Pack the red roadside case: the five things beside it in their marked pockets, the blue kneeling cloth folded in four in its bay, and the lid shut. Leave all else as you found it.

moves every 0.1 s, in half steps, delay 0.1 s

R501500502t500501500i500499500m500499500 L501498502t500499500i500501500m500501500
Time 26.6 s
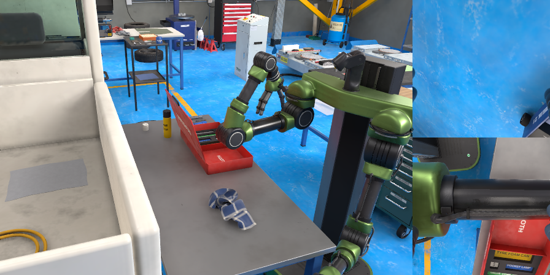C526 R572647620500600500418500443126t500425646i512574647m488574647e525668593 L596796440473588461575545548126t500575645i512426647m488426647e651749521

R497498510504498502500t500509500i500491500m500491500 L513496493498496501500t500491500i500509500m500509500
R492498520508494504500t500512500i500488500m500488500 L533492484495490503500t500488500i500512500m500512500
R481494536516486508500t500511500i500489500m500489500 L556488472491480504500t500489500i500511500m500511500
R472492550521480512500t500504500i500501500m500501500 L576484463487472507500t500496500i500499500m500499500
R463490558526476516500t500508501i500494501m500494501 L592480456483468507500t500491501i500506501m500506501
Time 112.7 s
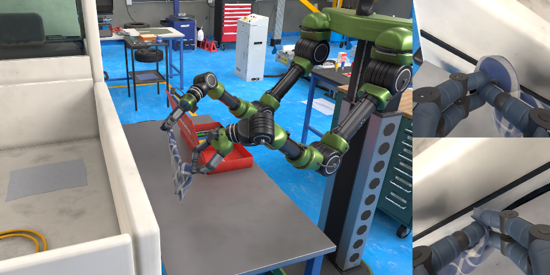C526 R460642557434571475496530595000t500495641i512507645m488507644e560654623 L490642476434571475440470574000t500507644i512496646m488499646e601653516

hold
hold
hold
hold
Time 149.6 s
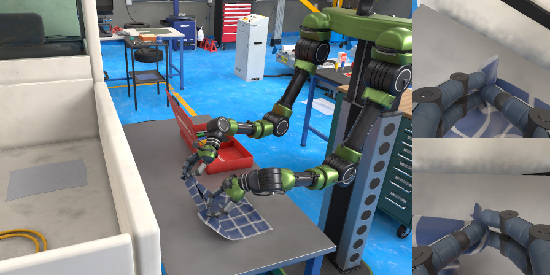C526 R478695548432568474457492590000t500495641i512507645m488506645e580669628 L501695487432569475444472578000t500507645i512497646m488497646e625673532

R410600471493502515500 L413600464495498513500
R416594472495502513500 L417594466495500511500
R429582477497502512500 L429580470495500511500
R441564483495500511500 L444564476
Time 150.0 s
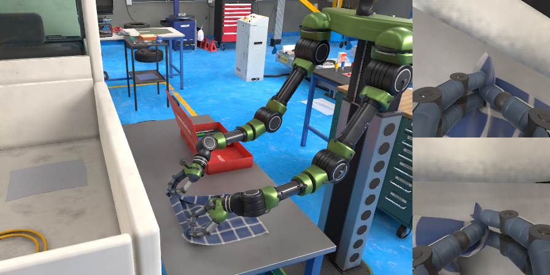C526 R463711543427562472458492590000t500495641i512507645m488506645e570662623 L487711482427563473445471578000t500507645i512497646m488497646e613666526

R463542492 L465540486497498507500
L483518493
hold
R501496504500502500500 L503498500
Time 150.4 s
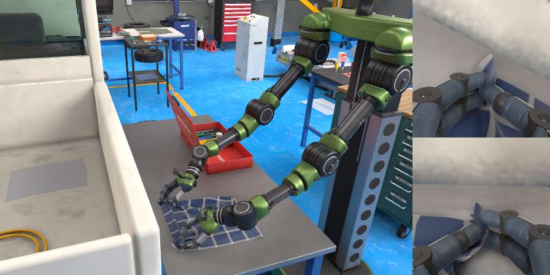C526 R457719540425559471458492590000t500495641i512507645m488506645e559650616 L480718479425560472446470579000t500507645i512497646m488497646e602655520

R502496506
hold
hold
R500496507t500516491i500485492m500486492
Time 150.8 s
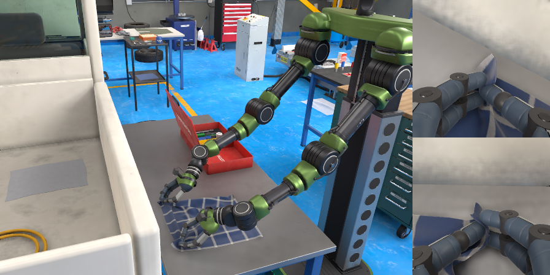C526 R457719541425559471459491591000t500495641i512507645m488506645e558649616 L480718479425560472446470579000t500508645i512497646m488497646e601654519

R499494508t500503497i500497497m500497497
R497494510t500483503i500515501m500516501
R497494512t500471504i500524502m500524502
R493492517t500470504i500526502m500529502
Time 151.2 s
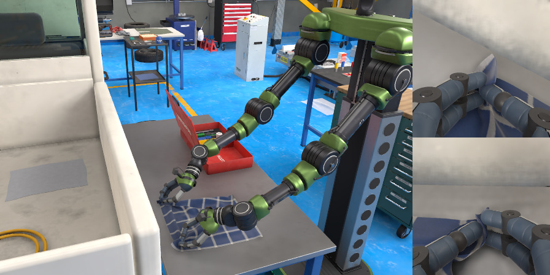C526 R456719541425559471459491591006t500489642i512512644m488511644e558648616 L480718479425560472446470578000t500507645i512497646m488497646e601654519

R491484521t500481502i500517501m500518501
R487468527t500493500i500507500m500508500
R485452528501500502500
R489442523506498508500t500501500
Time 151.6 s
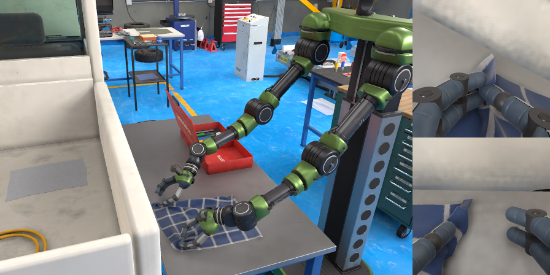C526 R454716544425559471459492591051t500465645i512533646m488533646e558650618 L480718479425560472446470578000t500507645i512497646m488497646e601654519

R493438515510494517500
R500448507516490526500
R503458500522488534500
R508470497527486537500
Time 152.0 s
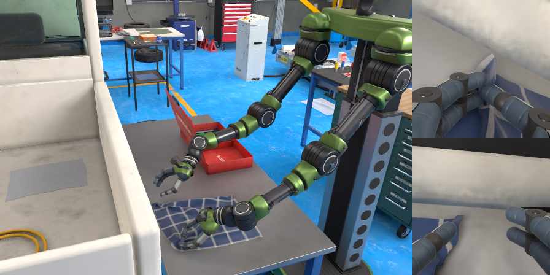C526 R453708546420554472457482588050t500466645i512533646m488533646e562655621 L480718479425560472446470578000t500507645i512497646m488497646e601654519

R511476495528484539500
R514478492527480537500
R517480490527478537500
R519482489528476536500
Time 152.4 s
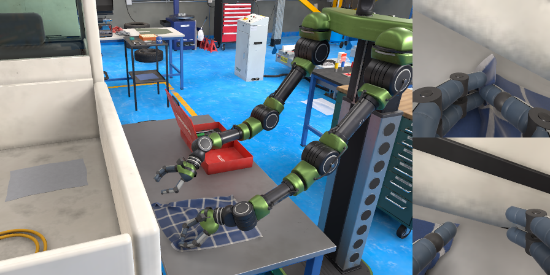C526 R454703545413540471455460580050t500466645i512533646m488533646e566658621 L480718479425560472446470578000t500507645i512497646m488497646e601654519

R522484489529476533500
R523488488529474533500
R527492486529472531500
R527494486528470529500
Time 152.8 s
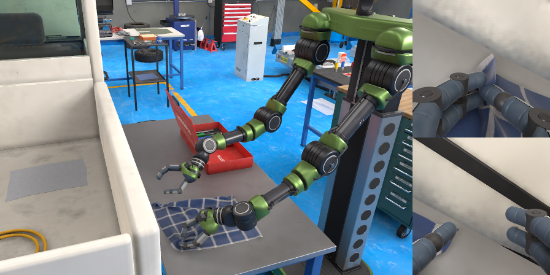C526 R457701543411528464454440565050t500466645i512533646m488533646e570661622 L480718479425560472446470578000t500507645i512497646m488497646e601654519

R528496485528470529500
R528498485527468527500
R530500483529466526500
R533502484527466525500
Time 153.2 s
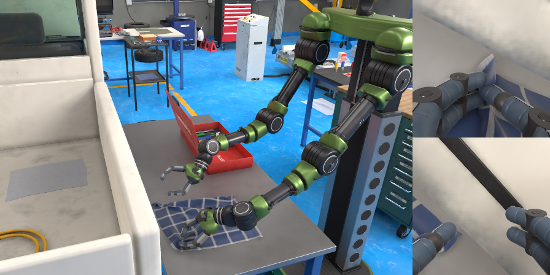C526 R461701540414521453456423547050t500466645i512533646m488533646e572663623 L480718479425560472446470578000t500507645i512497646m488497646e601654519

R533504484526464523500
R533506484526464523500
R533506484526462523500
R533506484525462521500
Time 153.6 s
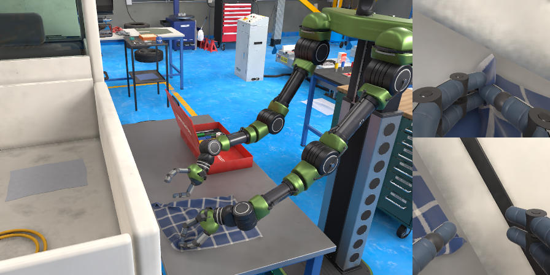C526 R466701537422518440460412526050t500466645i512533646m488533646e574664624 L480718479425560472446470578000t500507645i512497646m488497646e601654519

R536506484523460523500
R536506484523460523500
R536506484523460523500
R534506486522460521500
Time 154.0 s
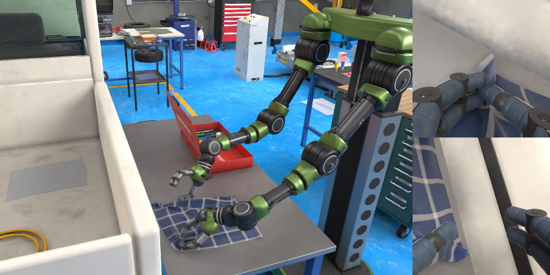C526 R472703534435518427468405505050t500466645i512533646m488533646e574665624 L480718479425560472446470578000t500507645i512497646m488497646e601654519

R534506486521460522500
R535506487521460522500
R536504489521460522500
R536502489521458522500
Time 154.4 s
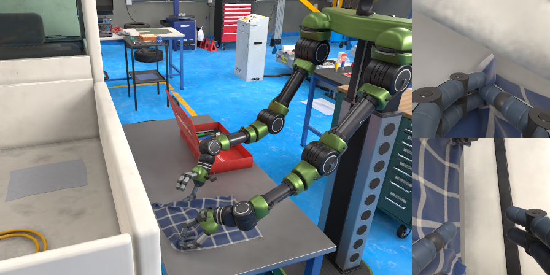C526 R477704531448520417479403489050t500466645i512533646m488533646e574664624 L480718479425560472446470578000t500507645i512497646m488497646e601654519

R535502490520458520500
R533502491518458522500
R531502492519458523500
R533502494517458524500
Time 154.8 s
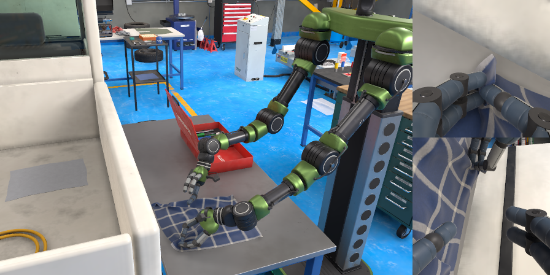C526 R483705529467525409497403474050t500466645i512533646m488533646e573664623 L480718479425560472446470578000t500507645i512497646m488497646e601654519

R533502494517458524500
R533502494517460524500
R531500495517460524500
R529500496517460524500
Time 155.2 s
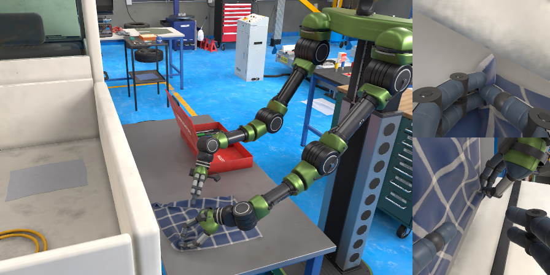C526 R489706527485532406517407466050t500466645i512533646m488533646e572663622 L480718479425560472446470578000t500507645i512497646m488497646e601654519

R528500497517460524500
R526500499519460526500
R526500499519460526500
R523500498519460526500
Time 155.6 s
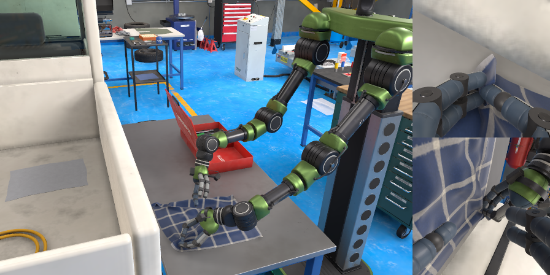C526 R493706527501540408538415463050t500466645i512533646m488533646e571661621 L480718479425560472446470578000t500507645i512497646m488497646e601654519

R523500498519460526500
R522500499517460527500
R522500499517460527500
R520502500517460527500
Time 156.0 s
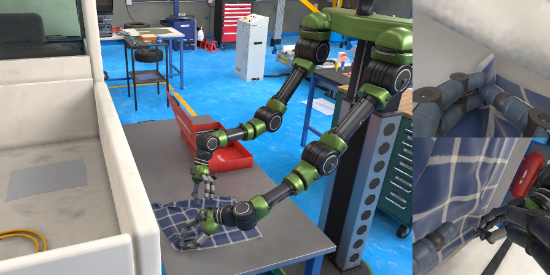C526 R497707526514550415557426466050t500466645i512533646m488533646e570660619 L480718479425560472446470578000t500507645i512497646m488497646e601654519

R520500500519462526500
R519500499520462528500
R519500499520462528500
R519500499520462528500
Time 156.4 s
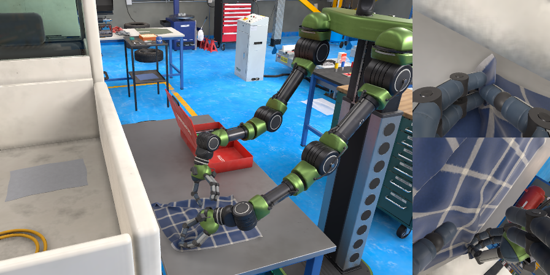C526 R500708526522560423572437472050t500466645i512533646m488533646e569658617 L480718479425560472446470578000t500507645i512497646m488497646e601654519

R517502500520462528500
R516500498519462526500
R516500498520462528500
R517500496520462528500
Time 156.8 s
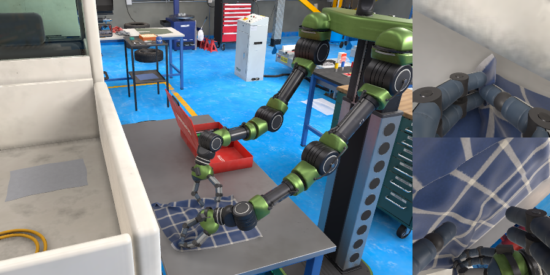C526 R503708526528573437587453485050t500466645i512533646m488533646e570657614 L480718479425560472446470578000t500507645i512497646m488497646e601654519

R517500496520462528500
R517500496520462528500
R517500496520462528500
R517498496520462528500
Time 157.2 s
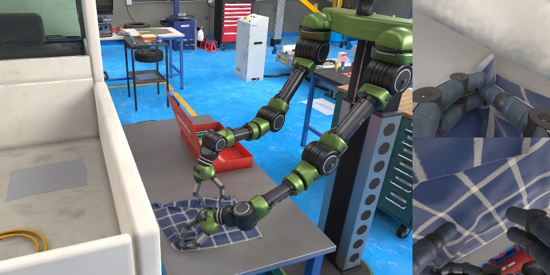C526 R505709525528583452595468500050t500466645i512533646m488533646e571656611 L480718479425560472446470578000t500507645i512497646m488497646e601654519

R520498493520462528500
R521498492521462526500
R522498489521462526500
R522498489521462526500
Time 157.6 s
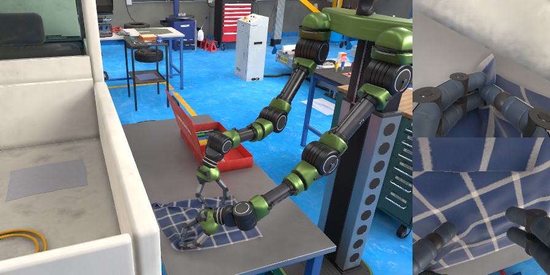C526 R508709525523591466597481515050t500466645i512533646m488533646e573655608 L480718479425560472446470578000t500507645i512497646m488497646e601654519

R523498488520462525500
R526498489520462525500
R530496486522462524500
R531496485523462525500
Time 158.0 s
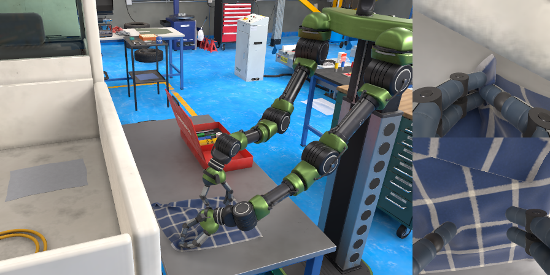C526 R511709522514597483593492536050t500466645i512533646m488533646e576655605 L480718479425560472446470578000t500507645i512497646m488497646e601654519

R531496485522462524500
R528498487518466522500
R525498490516472518500
hold
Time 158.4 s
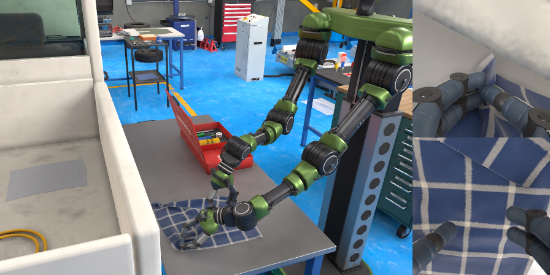C526 R515709520505600496585498552050t500466645i512533646m488533646e579655602 L480718479425560472446470578000t500507645i512497646m488497646e601654519

hold
hold
R501498502500498500500
hold
hold
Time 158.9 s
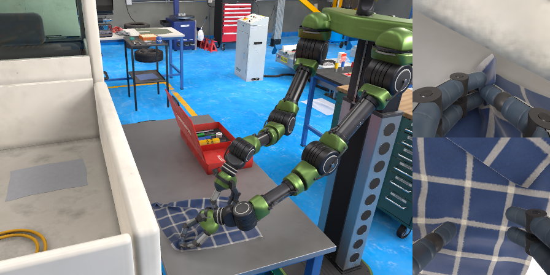C526 R517709520500600500581500558050t500466645i512533646m488533646e581655601 L480718479425560472446470578000t500507645i512497646m488497646e601654519

hold
R497502502500504500500t500491500i500509500m500508500
R490506503500510500500t500483500i500517500m500517500
R483510500500514500500t500475500i500525500m500524500
R480510500500514500500t500480500i500521500m500521500
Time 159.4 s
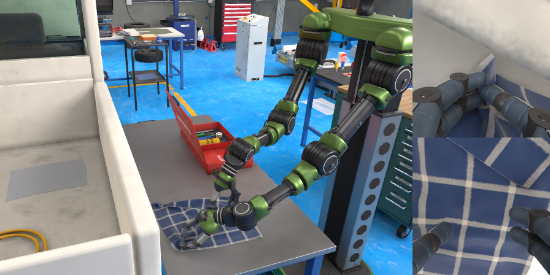C526 R516710519500600500582500557063t500459645i512539647m488539646e581655600 L480718479425560472446470578000t500507645i512497646m488497646e601654519

R478512501500514500500m500513500
R480512502500514500500
R478512501498516501500
R478512501498516501500
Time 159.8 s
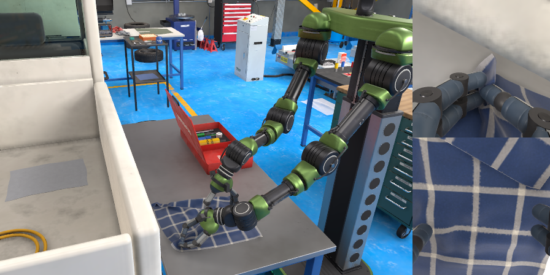C526 R513712519500600501586499551103t500440646i512559647m488559647e578651598 L480718479425560472446470578000t500507645i512497646m488497646e601654519

R478510501498516501500
R478510501500516500500
R478512501500516500500
R478512501500514500500
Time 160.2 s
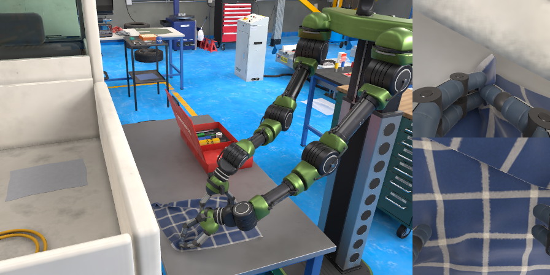C526 R509714519500600500590500543103t500439646i512560647m488560647e576647596 L480718479425560472446470578000t500507645i512497646m488497646e601654519

R485512503500512500500
R489512505
R496512508
R499514508
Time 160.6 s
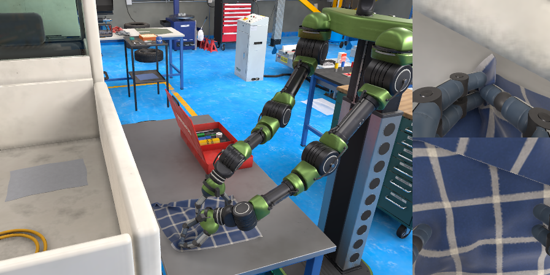C526 R506717518501600500593499536103t500439646i512560647m488560647e573642593 L480718479425560472446470578000t500507645i512497646m488497646e601654519

R500514510
R499514513
R498510518
R495508528
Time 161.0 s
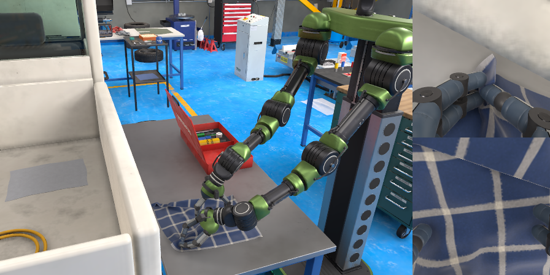C526 R505719519501600500593499536103t500439646i512560647m488560647e572641593 L480718479425560472446470578000t500507645i512497646m488497646e601654519

R492504540
R490502551
R487500558
R487500561
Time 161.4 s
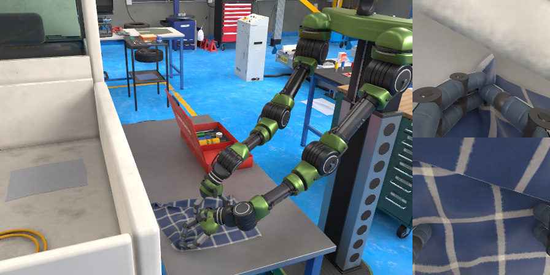C526 R504720523500600500593500536104t500439645i512560647m488560647e573647597 L480718479425560472446470578000t500507645i512497646m488497646e601654519

R485500562
R485500562
R485500562
R485500562
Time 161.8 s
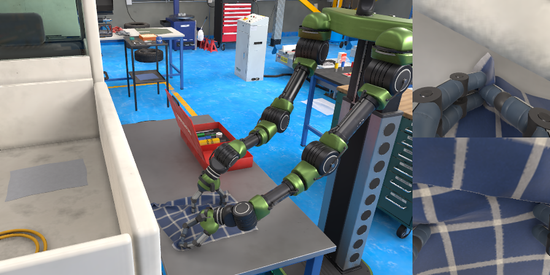C526 R501720533500600500593500536104t500439645i512560647m488560647e575654604 L480718479425560472446470578000t500507645i512497646m488497646e601654519

R486500559
R484500560
R484500560
R485500562
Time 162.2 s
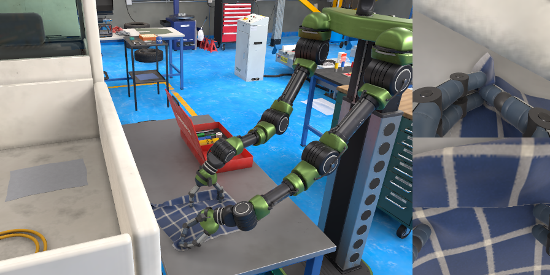C526 R499720541500600500593500536104t500439645i512560647m488560647e576659611 L480718479425560472446470578000t500507645i512497646m488497646e601654519

R487500561
R485500562
R484500560
R484500560
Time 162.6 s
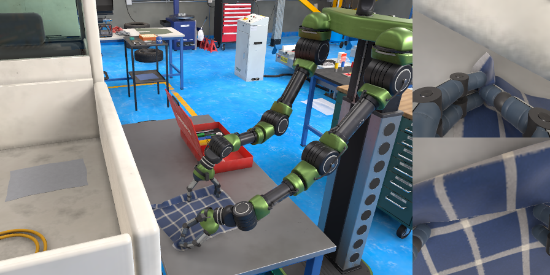C526 R497720551500600500593500536104t500439645i512560647m488560647e577663617 L480718479425560472446470578000t500507645i512497646m488497646e601654519

R484500560
R486498557
R486482549
R490464537
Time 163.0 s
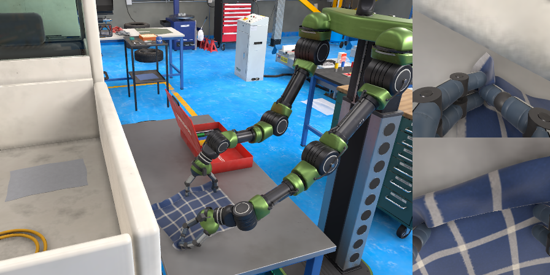C526 R494720561500600500593500536105t500439645i512560647m488560647e578666622 L480718479425560472446470578000t500507645i512497646m488497646e601654519

R490442524
R493434515
R496448508
R498468504
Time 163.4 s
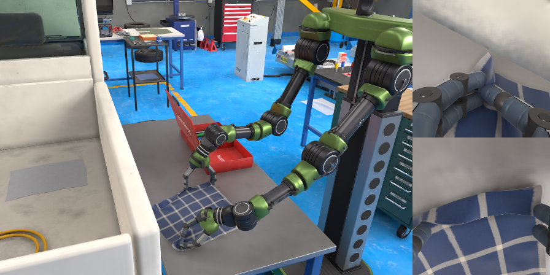C526 R492713566500600500593500536104t500439645i512560647m488560647e577666624 L480718479425560472446470578000t500507645i512497646m488497646e601654519

hold
hold
hold
hold
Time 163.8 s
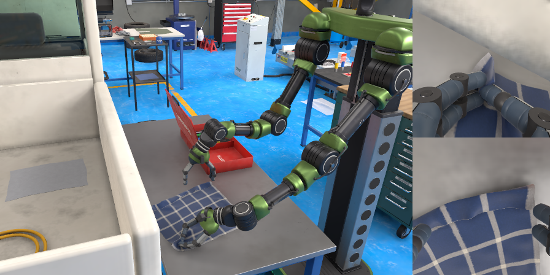C526 R491710566501600500593499536104t500439645i512560647m488560647e577666624 L480718479425560472446470578000t500507645i512497646m488497646e601654519

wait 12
R508498497498508501500t500503500i500498500m500498500
R513498491498518501500t500511500i500489500m500489500
R524498483501530502500t500512500i500488500m500488500
R530498476501540502500t500512500i500488500m500488500
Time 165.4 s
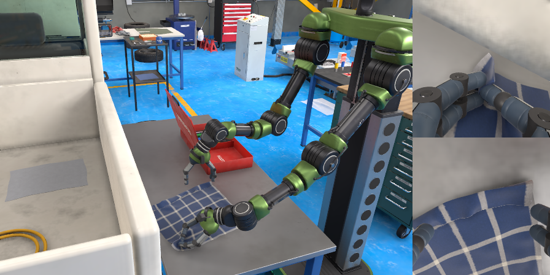C526 R492710566500600500595500533099t500442645i512557647m488558647e577666623 L480718479425560472446470578000t500507645i512496646m488497646e601654519

R535498473501546502500t500512500i500488500m500488500
R536498472500548500500t500512500i500488500m500488500
R536496472500550500500t500512500i500488500m500488500
R538496470500550500500t500512500i500488500m500488500
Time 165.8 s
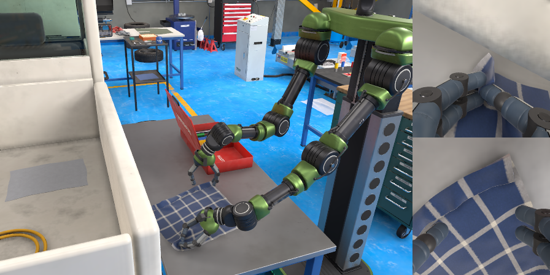C526 R498710561500600500600500507065t500459646i512541647m488541647e579666620 L480718479425560472446470578000t500507645i512496646m488497646e601654519

R537496473500550500500t500504500i500497500m500497500
R539498472500550500500t500513497i500490498m500490498
R539498472500550500500t500502500i500498500m500498500
R538498470500550500500t500512498i500491499m500491499
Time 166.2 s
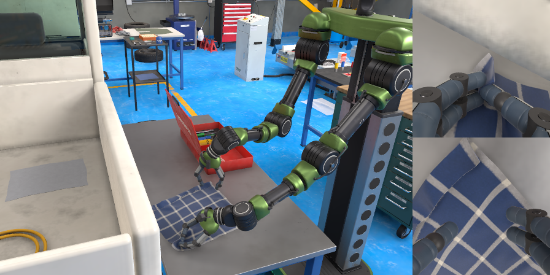C526 R503709556500600500598500479044t500470645i512531646m488531646e580664615 L480718479425560472446470578000t500507645i512496647m488497646e601654519

R539498472502550499500t500497501i500500501m500500501
R536496472502550499500
R536496472500548500500
R534498476500546500500
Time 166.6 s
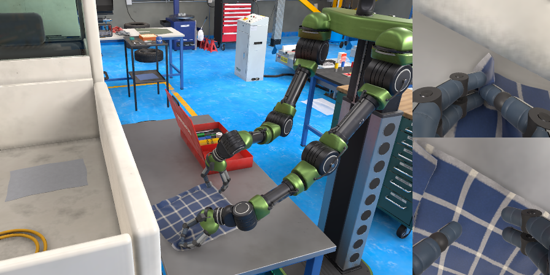C526 R509709551500600500588500452042t500470645i512529647m488529647e580661610 L480718479425560472446470578000t500507645i512496647m488497646e601654519

R529498479500538500500
R521498488500528500500
R513496493
hold
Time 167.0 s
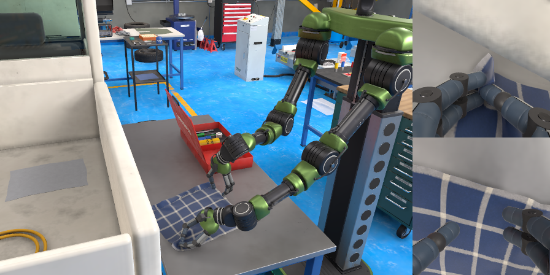C526 R513709548500600500576500435044t500469645i512530647m488530647e580658605 L480718479425560472446470578000t500507645i512496647m488497646e601654519

hold
hold
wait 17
R500518500500510500500
R497534500500516500500
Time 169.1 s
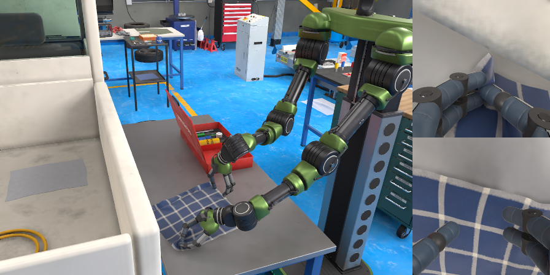C526 R514709547500600500575500434044t500469645i512530647m488530647e580658605 L480718479425560472446470578000t500507645i512496647m488497646e601654519

R497550500500518500500
R497552500500512500500
R500548500
R501540502
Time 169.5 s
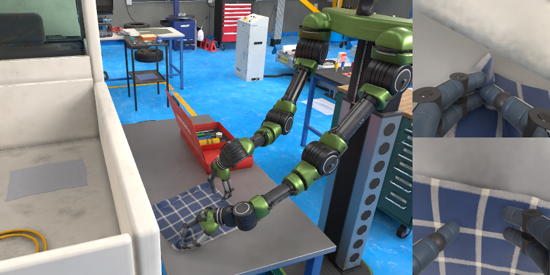C526 R513716547500600500570500429044t500469645i512530647m488530647e579655603 L480718479425560472446470578000t500507645i512496647m488497646e601654519

R501524502
hold
hold
hold
